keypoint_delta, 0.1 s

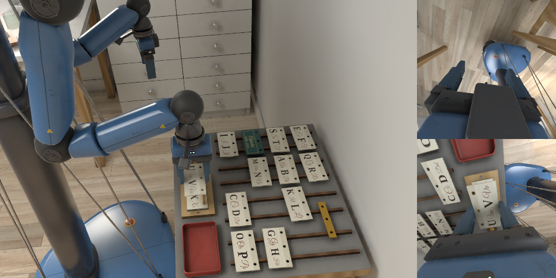R -78 797 760, 0 100 0, -100 0 -7, 54. L -249 789 1281, 0 100 0, 29 0 -96, 94. Base. Camera 880, -3 66 75, 100 5 0

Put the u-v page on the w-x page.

R500503502497501500506501500 L500500500 B500500500
